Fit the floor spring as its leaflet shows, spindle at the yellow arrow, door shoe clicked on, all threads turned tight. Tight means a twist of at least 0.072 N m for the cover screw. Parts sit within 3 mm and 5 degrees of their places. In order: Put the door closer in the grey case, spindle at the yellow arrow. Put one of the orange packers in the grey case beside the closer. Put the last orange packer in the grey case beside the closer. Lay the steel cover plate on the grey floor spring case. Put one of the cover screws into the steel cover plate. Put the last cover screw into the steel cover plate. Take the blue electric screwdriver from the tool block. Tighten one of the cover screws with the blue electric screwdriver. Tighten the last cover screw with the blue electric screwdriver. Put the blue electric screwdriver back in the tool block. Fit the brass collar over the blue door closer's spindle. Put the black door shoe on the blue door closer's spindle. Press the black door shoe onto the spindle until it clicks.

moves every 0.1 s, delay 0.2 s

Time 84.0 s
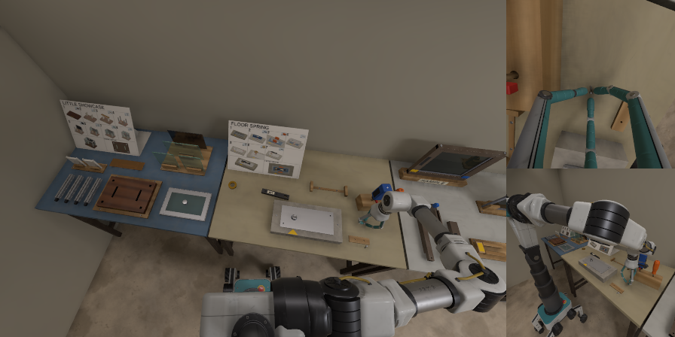C560 R641786334500600500460500408015t500486700i512507700m488507699e640666257

hold
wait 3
Rt500505500i496498500m504497500
hold
Rt500505500i495498500m504497500
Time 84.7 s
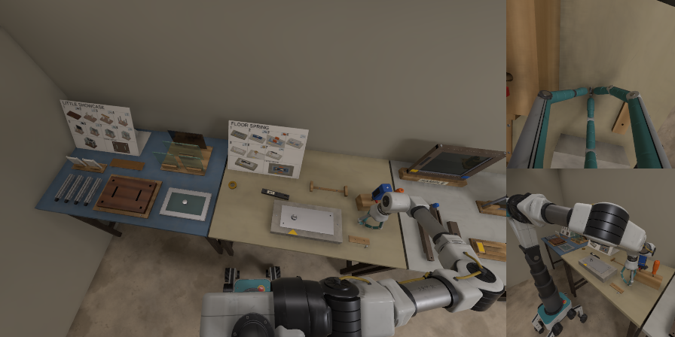C560 R641787334500600500459500409015t500486700i512507700m488507699e639668257

Rt500505500i496498500m504498500
Rt500505500i496497500m504498500
R499500499t500501499i499499499m502499499
Rt500502498i497498498m503498498
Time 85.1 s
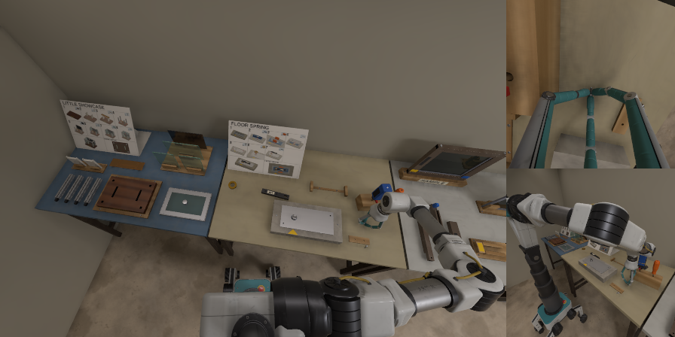C560 R641787334500600500459500409005t500492700i508505700m492504700e640668257

Rt500502499
Ri497499499
hold
hold
